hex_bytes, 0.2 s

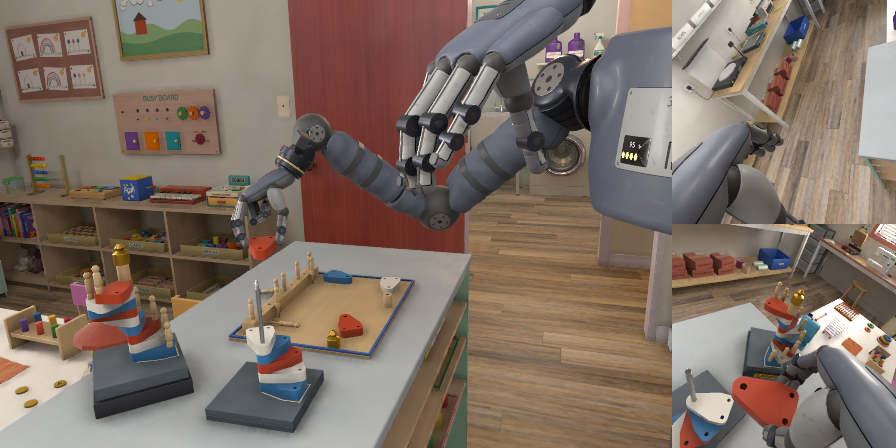R -152 282 950, 1 97 -25, -100 0 -4, 44, tips 15 18 124, 23 76 125, 5 76 125, -10 42 56, -22 42 51. L 109 75 426, 0 100 0, 95 0 32, 96, tips 15 12 123, 21 -106 124, 4 -106 125, -13 -107 122, -28 -104 102. Base. Camera 541, -1 26 96, 100 5 0

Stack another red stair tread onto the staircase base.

8D886283A87980763AB2C800800800800800800800800800800800800800800800800800800800800800000800800800800800800800800800800800800800800800800800800
